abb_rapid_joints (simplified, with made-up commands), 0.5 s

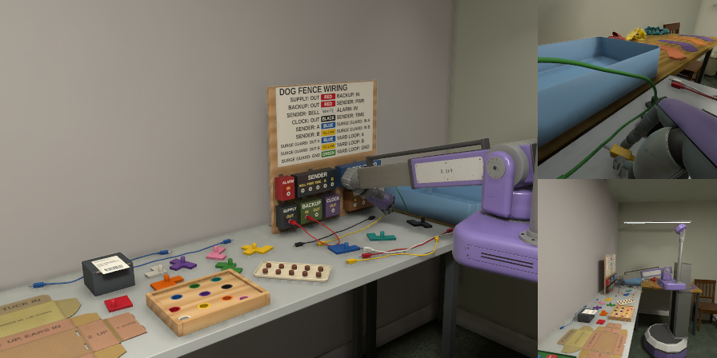R joints 23 76 265 -47 -93 164, 639 -435 36, 14 -60 -79, -98 -20 -2, 0, tips 15 37 121, 16 61 122, 7 32 74, -8 29 67, -16 31 59. Torso joints 686. Base. Camera -271 1321 626, 64 -73 -22, -75 -66 -3
MoveAbsJ [22.9,76.2,264.7,-47.4,-92.6,163.9], v10, fine, tool0;
g_MoveTo 0.0;
Set_thumb [15.4,37.2,121.4];
Set_index [16.2,61.3,122.1];
Set_middle [6.7,32.4,73.6];
Set_ring [-8.1,28.7,66.8];
Set_little [-16.4,30.6,58.9];
Set_torso [686.3];
Set_base [0.0,0.0,0.0];

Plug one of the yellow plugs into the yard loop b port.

MoveAbsJ [21.2,84.8,212.8,-49.0,-92.0,152.2], v500, fine, tool0;
Set_thumb [17.3,44.2,119.4];
Set_index [17.2,54.3,121.1];
Set_middle [6.7,32.3,73.0];
Set_ring [-8.7,28.7,64.5];
Set_little [-16.5,31.6,58.7];
